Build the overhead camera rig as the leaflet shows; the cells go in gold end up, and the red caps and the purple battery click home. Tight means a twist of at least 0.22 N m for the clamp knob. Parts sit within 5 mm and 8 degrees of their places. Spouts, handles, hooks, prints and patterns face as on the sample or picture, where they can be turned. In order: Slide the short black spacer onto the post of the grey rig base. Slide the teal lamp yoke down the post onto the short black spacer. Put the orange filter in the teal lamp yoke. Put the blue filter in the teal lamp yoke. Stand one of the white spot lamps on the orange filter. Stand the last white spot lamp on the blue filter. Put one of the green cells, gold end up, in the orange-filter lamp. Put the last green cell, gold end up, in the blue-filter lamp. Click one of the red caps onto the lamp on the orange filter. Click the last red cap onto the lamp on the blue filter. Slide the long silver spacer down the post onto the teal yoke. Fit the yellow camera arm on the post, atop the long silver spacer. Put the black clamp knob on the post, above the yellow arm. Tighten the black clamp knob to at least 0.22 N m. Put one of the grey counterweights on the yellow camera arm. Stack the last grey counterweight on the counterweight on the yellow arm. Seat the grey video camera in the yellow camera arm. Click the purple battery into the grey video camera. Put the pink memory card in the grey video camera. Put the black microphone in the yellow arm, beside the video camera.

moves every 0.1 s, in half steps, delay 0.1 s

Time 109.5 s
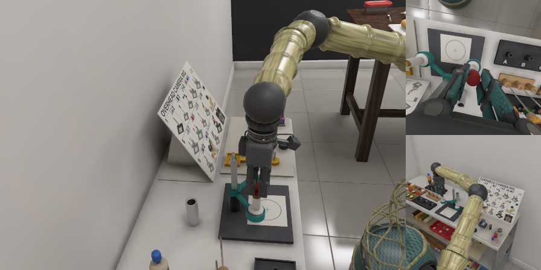C533 R524638406496600502470501404026e577580514

hold
hold
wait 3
R502500501
hold
hold
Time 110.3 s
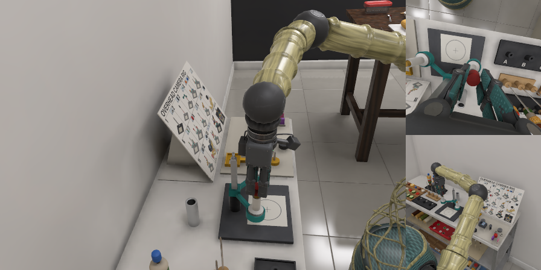C533 R524638406496600502470501404026e577579514

R502498501
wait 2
R499506502496498499500
R499510504492498501500
R498516506
R500518503497500500500
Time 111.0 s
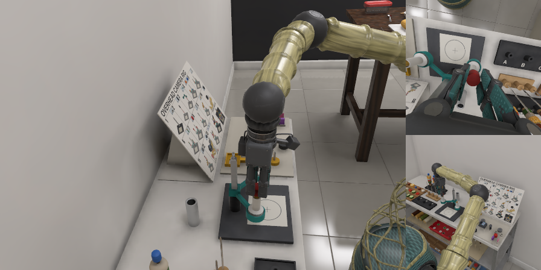C533 R523639407495600498471497404026e577581517

R501522498
R498520499
R500516497504500501500
R501514496509500502500
R499518494512500504500
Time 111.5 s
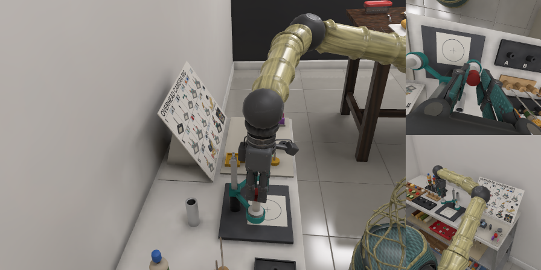C533 R524643407495600499471498404026e576582516

R500524497515500504500
R500526500512500501500
R500526500
R500530500503500500500
R499530502
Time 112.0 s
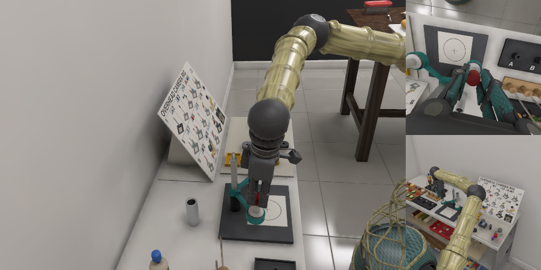C533 R524646406493599507471505404026e577582511

R499530502
hold
hold
R499516502
R499506502
R499498502
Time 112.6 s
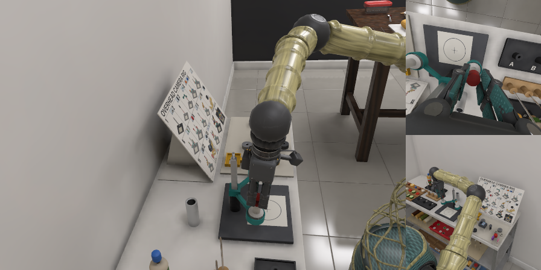C533 R524646405492599508471505404026e577582510

R502494501500500500514
R502494501500500500500
hold
hold
hold
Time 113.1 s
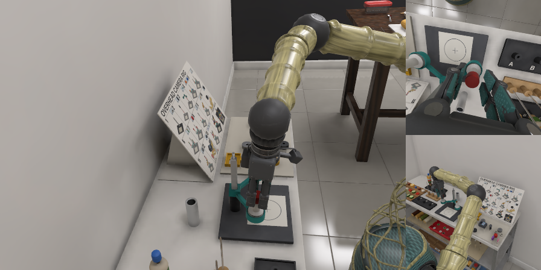C533 R524645406493599508471505404040e577581511

hold
R501486498
R501468498500500500503
R504450501
R507438508
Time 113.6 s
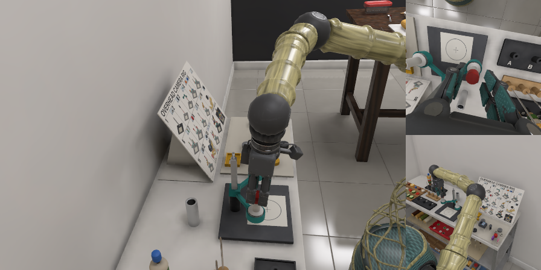C533 R524639406493599508471505404043e578578511

R513438530
R520450556
R530476580498500499500
R537504593
R539522600498500496500
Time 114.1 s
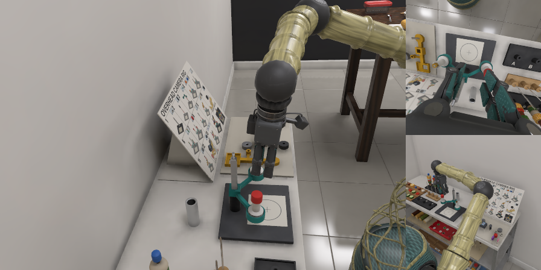C533 R531630421492599507471504404043e580571529

R541528599
R539528600498500496500
R539528600
R538530602498500496500
R538530602
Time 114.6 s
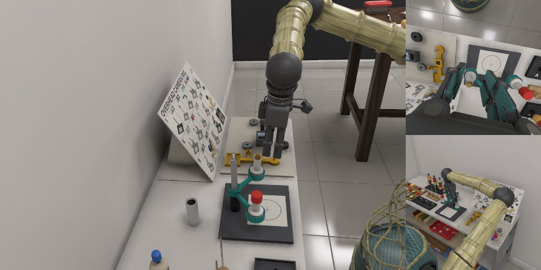C533 R541637448494600505472503404043e584573559

R535530602498500496500
R533528603
R530528603
R527528603498502496500
R526528605
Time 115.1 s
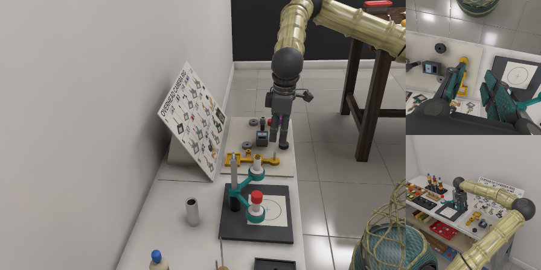C533 R550645475496600503471501404043e594577586

R523528605500500497500e550530596
R521528604500500497500
R521528604498500496500
R519528605
R516528605500500497500
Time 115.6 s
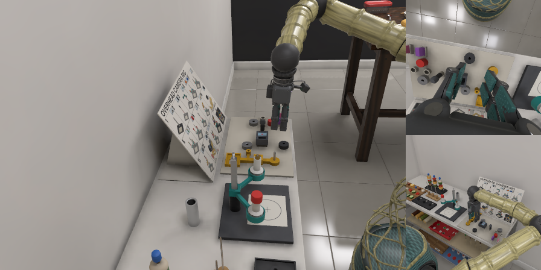C533 R556652504498600501471500404043e610585611

R513526605500500497500e566534575
R511526604500500497500
R510528606498500499500
R507526603
R506528588
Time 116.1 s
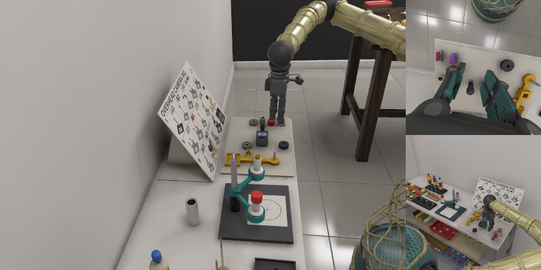C533 R559660532499600499471498404043e630593630

R505530566501500498500
R502528537
R499520514
R500510500
R501502498e499508502
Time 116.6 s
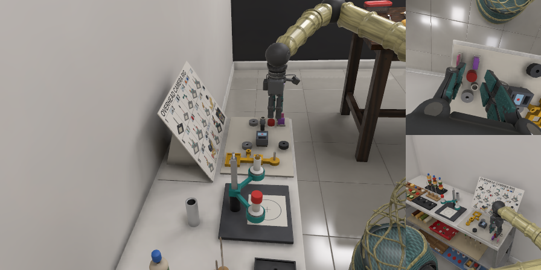C533 R560666542500600499471499404043e636597635

hold
hold
hold
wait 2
R498500499
hold
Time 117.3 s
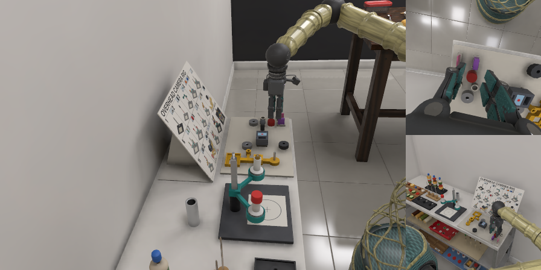C533 R560666542499600499471499404043e636598635

R500500497
hold
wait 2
R500508500
R501518498
R503530500
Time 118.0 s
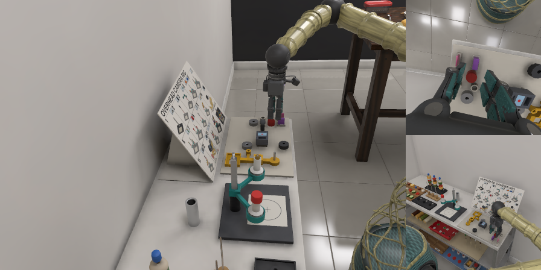C533 R560668542499600499471499404043e635598635

R501534498
R500528500
R500516500
hold
hold
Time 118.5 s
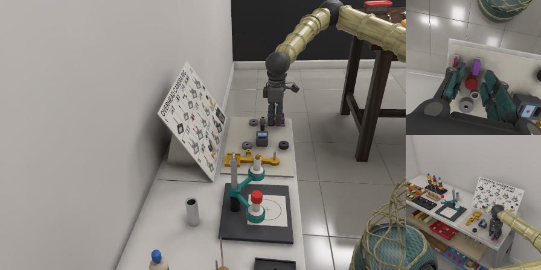C533 R560674542499600499471499404043e635600635

R501500498500500500473
hold
hold
hold
hold
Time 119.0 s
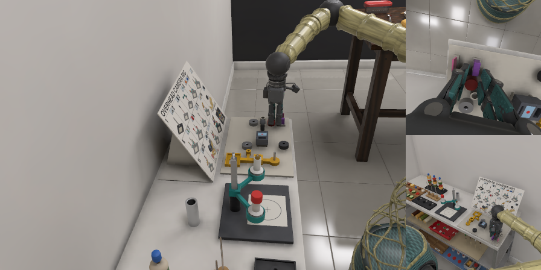C533 R560674542499600499471499404028e635600635

hold
R498484499
R498466496
R496438485
R493420470502500501500e483468482
R485422444
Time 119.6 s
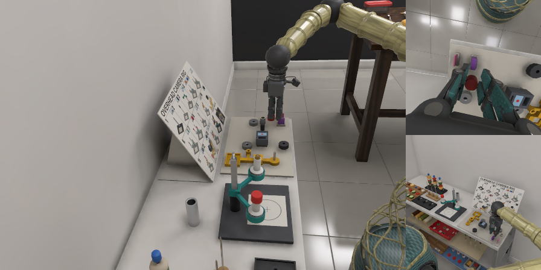C533 R559662539499600499471499404028e634595633

R478438420
R473454404502500501500
R472466398
R473472397e426476426
R473474397500500503500e430478424
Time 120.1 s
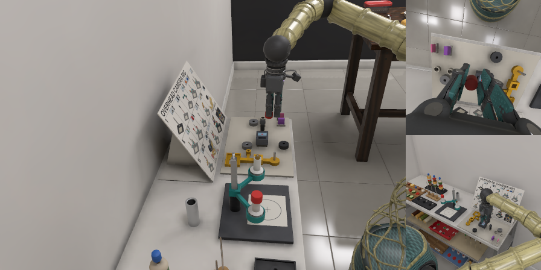C533 R552650514499600501471500404028e615586616

R473474397e435476423
R474472395e437474417
R473472397e441476415
R471472395500500503500e445478410
R473472397
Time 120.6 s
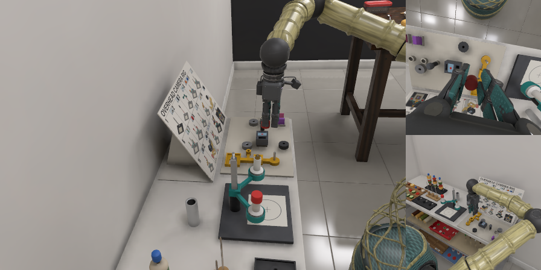C533 R544642486498600501471501404028e598579593

R473472397500500503500
R472472398500500503500
R472474398
R473474397500500503500
R475474401
